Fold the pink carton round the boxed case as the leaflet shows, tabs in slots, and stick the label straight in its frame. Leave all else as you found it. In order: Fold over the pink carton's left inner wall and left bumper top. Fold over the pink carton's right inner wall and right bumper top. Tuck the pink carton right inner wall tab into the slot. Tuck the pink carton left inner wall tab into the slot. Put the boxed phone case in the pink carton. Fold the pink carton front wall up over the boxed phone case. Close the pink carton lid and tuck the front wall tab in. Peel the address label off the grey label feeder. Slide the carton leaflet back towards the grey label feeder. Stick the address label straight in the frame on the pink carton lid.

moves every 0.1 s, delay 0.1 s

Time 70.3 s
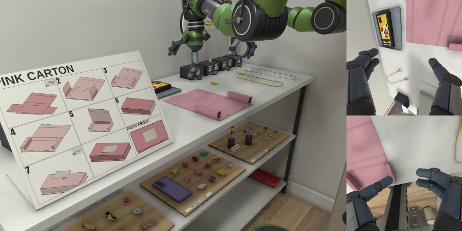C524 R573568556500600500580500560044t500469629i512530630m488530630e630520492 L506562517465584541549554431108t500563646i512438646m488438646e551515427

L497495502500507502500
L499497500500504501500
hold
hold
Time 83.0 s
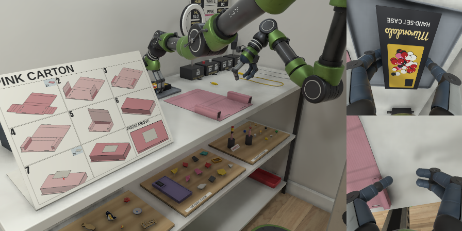C524 R575591558482597518580504560044t500469629i512530630m488530630e632579489 L473602562497600503425496566084t500551645i512450646m488450646e526534472

R500483499e500483500 L500482499e499481501
R500477498e500478500 L501476498e499476501
R500472498e499474501 L501470498e499473501
R500466498e499472503 L501465498e499472500
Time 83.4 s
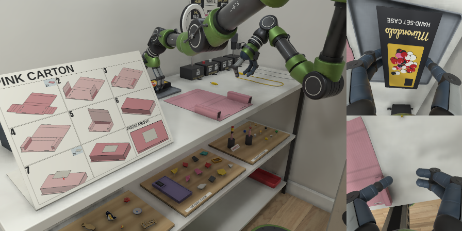C524 R575587558482597518580504560044t500469629i512530630m488530630e632574489 L473598562496600503425495566084t500551645i512450646m488450646e527530472

R500466499e499472503 L500465498e499471500
R500468499e499472502 L500468498e499470501
R500471499e500472501 L500470498e499469501
R500471499e500472500 L500471498e499469501
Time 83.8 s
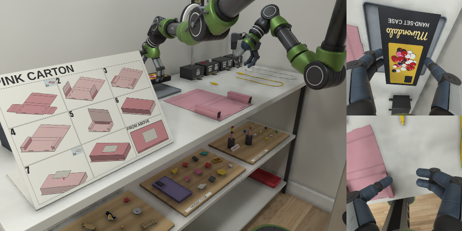C524 R575575558481597518580504560044t500469629i512530630m488530630e631563490 L473586562496600503425495566084t500551645i512450647m488450646e527519472

R500471499e500472501 L500470498e499469501
R501472499e500472500 L501471498e499469501
R501471498e500472500 L501471498e499469501
R500471498e500472500 L501470498e499469501
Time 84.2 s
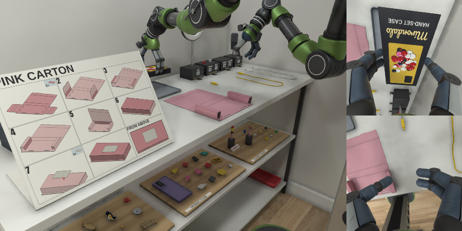C524 R575567558482597518580504560044t500469629i512530630m488530630e631556490 L473578562496600503425495566084t500551645i512450647m488450646e527512472

R500470498e499472501 L500469498e499469501
R500471499e500472501 L500471498e499469501
R500471499e500472501 L500471498e498469501
R500471499e500472501 L500471498e499469501
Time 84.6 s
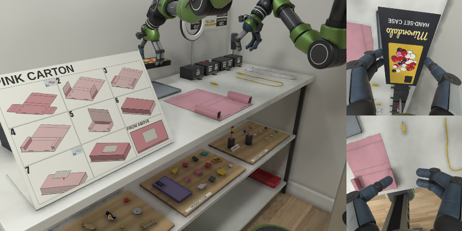C524 R575556558482597518580504560044t500469629i512530630m488530630e631545490 L473568562496600503425495566084t500551645i512450647m488450646e527501472

R500472499e500472500 L501471498e499469501
R500471498e500472500 L501470498e499469501
R500471498e500472501 L501470498e499469501
R500471498e500472501 L500470498e498469502
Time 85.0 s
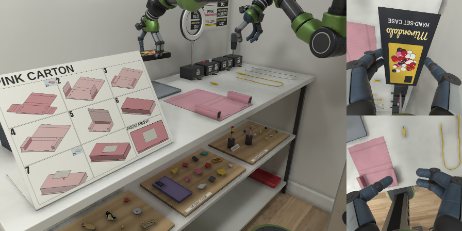C524 R575547558482597518580504560044t500469629i512530630m488530630e631535490 L473559562496600503425495566084t500551645i512450647m488450646e527491472

R500471499e500472501 L500471498e498469502
R500472499e500472500 L500472498e498469502
R501473499e500472500 L501473498e498468502
R501476498e501472498 L501476498e498467502
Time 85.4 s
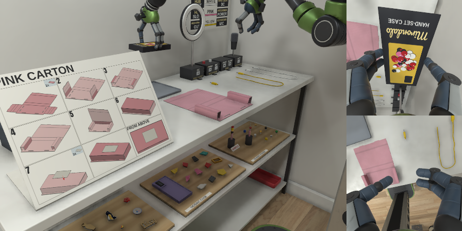C524 R575538558482597518580504560044t500469629i512530630m488530630e631526490 L473550562496600503425495566084t500551645i512450647m488450646e527482472

R501481498e501476498 L501480498e498471502
R500487498e501484498 L501486497e498480502
Re500493500 Le498489502
L500496498
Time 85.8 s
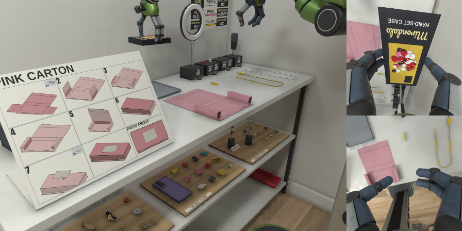C524 R575533558482597518580504560044t500469629i512530630m488530630e632520489 L473544562496600503425495566084t500551645i512450647m488450646e527475472

hold
hold
hold
hold
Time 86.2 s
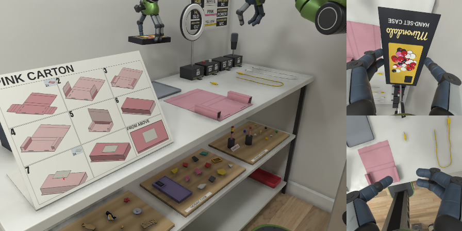C524 R575533558482597518580504560044t500469629i512530630m488530630e632520489 L472544562496600503425495566084t500551645i512450647m488450646e527475472

R500502499 L507505492500496500500
R499505500500501500500 L514514487500492499500
R498510501499502499500 L524527479500486499500
R497515502498502498500 L531535473501481499500
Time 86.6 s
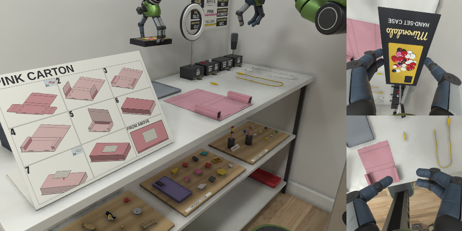C524 R574534558482597518581504559044t500469629i512530630m488530630e632520489 L476548559497600503420496560084t500551645i512450647m488450646e529480470

R496521504497503497500 L536542468501477499500
R495526506496503497500 L539544467501476500500
R495528506496503497500 L539545467500476500500
R494530507496504497500 L540545467500476499500
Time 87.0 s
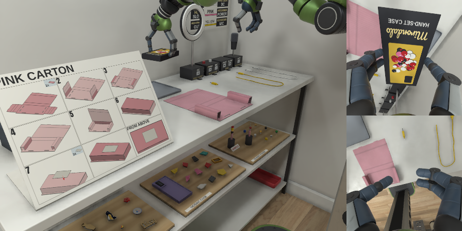C524 R573541560485598514582504556044t500469629i512530630m488530630e632520490 L487560551497600503409496540084t500551645i512450647m488450646e536490464

R494530506496504497500 L539546466500475499500
R494529506496504497500 L539546466500475499500
R495526505497503497500 L539546467500475499500
R496523505497503497500 L538544468501476499500
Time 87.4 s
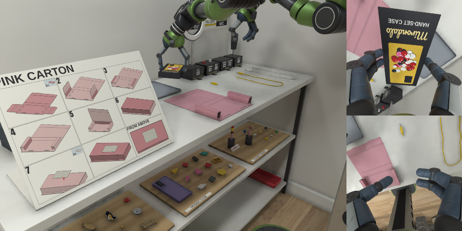C524 R571552562490599510585504552044t500469629i512530630m488530630e630520492 L501578540497600503401497510084t500551645i512450647m488450646e545500456

R496517504 L533537472501480500500
R497512502 L526529477500484500500
R499506500499501499500 L515517485
L508508492
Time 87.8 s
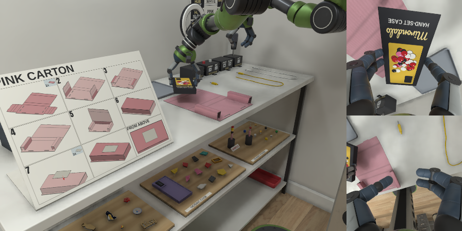C524 R570557564492599508586503551044t500469629i512530630m488530630e629519493 L511588532497600503401497490084t500551645i512450647m488450646e549502454

R500500499500500500500
hold
hold
hold
R498501499500501500500 L502498498500496499500
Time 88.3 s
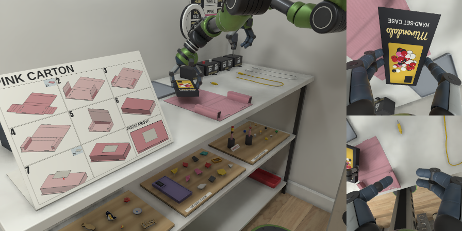C524 R570557564492599508586503551044t500469629i512530630m488530630e629519493 L511589532497600502401497489084t500551645i512450647m488450646e550502454

R495503500 L503498497500491499500
R491506502499503499500 L506498495500485499500
R488509504499503499500 L509498494500481500500
R486511506499504499500 L510498493500478500500
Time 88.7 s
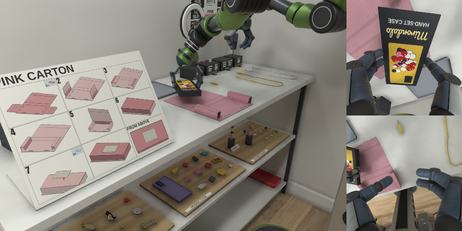C524 R568559565493600507587503549044t500469629i512530630m488530630e628519495 L513589531498600502403498476084t500551645i512450647m488450646e550501456

R485512507499505499500 L511498493500476500500
R484512506499505499500 L511497493500476499500
R483512506498505499500 L511497492500476499500
R483512506499505499500 L511497492500476499500
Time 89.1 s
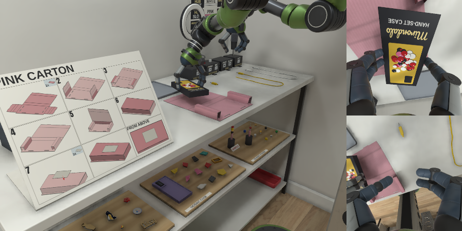C524 R563564567495600505590502544044t500469629i512530630m488530630e626519498 L516589529498600502413499451084t500551645i512450647m488450646e550499459

R484512506499505499500 L511498492500476499500
R484512506499505499500 L511498492500476499500
R484512506499504499500 L511498492500475499500
R484513506499505499500 L511497493500475499500
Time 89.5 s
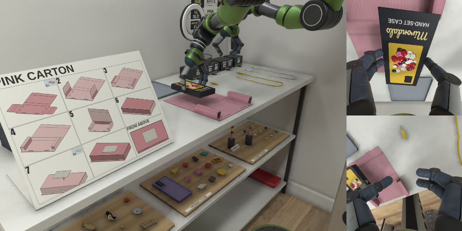C524 R557568570497600504592502539044t500469629i512530630m488530630e623518502 L520588527498600502430500429084t500551645i512450647m488450646e550496462

R483512507499505499500 L511497493500475499500
R484513506498505499500 L512498493500476499500
R484512507499505499500 L512498493500476499500
R484512506499504499500 L513498493500476500500
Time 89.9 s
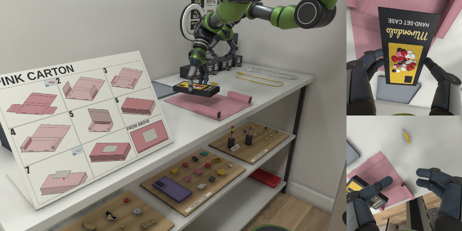C524 R552573572498600502594501533044t500469629i512530630m488530630e619516506 L524588525498600501452500412084t500551645i512450647m488450646e549494464

R484512506499504499500 L513498493500476500500
R484513504499505499500 L513498493500476500500
R484513502499505499500 L513498493500476499500
R484514499500506500500 L513498493501476499500
